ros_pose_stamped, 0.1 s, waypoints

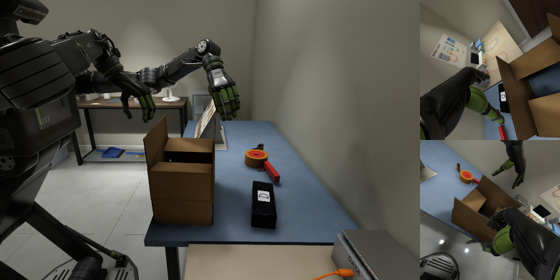R 379 -24 315, -8 8 -99, 100 -1 -8, 40, tips 15 19 124, 21 74 125, 4 74 125, -13 75 122, -28 77 109. L 640 -7 318, 21 -4 -98, -13 99 -7, 96, tips 15 12 123, 21 -102 125, 4 -106 125, -12 -107 122, -28 -102 103. Base. Camera 596 -698 498, 1 93 -37, 100 -1 0
right_pose: {position: {x: 0.3787, y: -0.0245, z: 0.3150}, orientation: {x: -0.709, y: -0.703, z: 0.000, w: 0.058}}
right_gripper: {position: 0.0399}
right_thumb: {thumb_x: 0.0150, thumb_y: 0.0193, thumb_z: 0.1239}
right_index: {index_x: 0.0210, index_y: 0.0741, index_z: 0.1252}
right_middle: {middle_x: 0.0040, middle_y: 0.0743, middle_z: 0.1254}
right_ring: {ring_x: -0.0126, ring_y: 0.0753, ring_z: 0.1219}
right_little: {little_x: -0.0277, little_y: 0.0770, little_z: 0.1093}
left_pose: {position: {x: 0.6396, y: -0.0074, z: 0.3182}, orientation: {x: -0.070, y: 0.992, z: -0.026, w: 0.105}}
left_gripper: {position: 0.0960}
left_thumb: {thumb_x: 0.0150, thumb_y: 0.0122, thumb_z: 0.1230}
left_index: {index_x: 0.0205, index_y: -0.1022, index_z: 0.1253}
left_middle: {middle_x: 0.0038, middle_y: -0.1064, middle_z: 0.1253}
left_ring: {ring_x: -0.0122, ring_y: -0.1066, ring_z: 0.1218}
left_little: {little_x: -0.0279, little_y: -0.1023, little_z: 0.1028}
base: {forward: 0.0000, left: 0.0000, turn_left: 0.000}

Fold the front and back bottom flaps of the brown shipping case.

right_pose: {position: {x: 0.3665, y: -0.0261, z: 0.3067}, orientation: {x: -0.673, y: -0.740, z: -0.001, w: 0.004}}
right_gripper: {position: 0.0396}
right_thumb: {thumb_x: 0.0152, thumb_y: 0.0190, thumb_z: 0.1239}
right_index: {index_x: 0.0210, index_y: 0.0730, index_z: 0.1253}
right_middle: {middle_x: 0.0040, middle_y: 0.0735, middle_z: 0.1249}
right_ring: {ring_x: -0.0126, ring_y: 0.0752, ring_z: 0.1219}
right_little: {little_x: -0.0277, little_y: 0.0769, little_z: 0.1093}
left_pose: {position: {x: 0.6499, y: -0.0147, z: 0.3099}, orientation: {x: 0.032, y: 0.980, z: -0.006, w: 0.198}}
left_thumb: {thumb_x: 0.0150, thumb_y: 0.0123, thumb_z: 0.1234}
left_index: {index_x: 0.0206, index_y: -0.1057, index_z: 0.1238}
left_middle: {middle_x: 0.0037, middle_y: -0.1064, middle_z: 0.1245}
left_ring: {ring_x: -0.0129, ring_y: -0.1075, ring_z: 0.1218}
left_little: {little_x: -0.0279, little_y: -0.1022, little_z: 0.1029}
base: {forward: 0.0000, left: 0.0002, turn_left: 0.001}
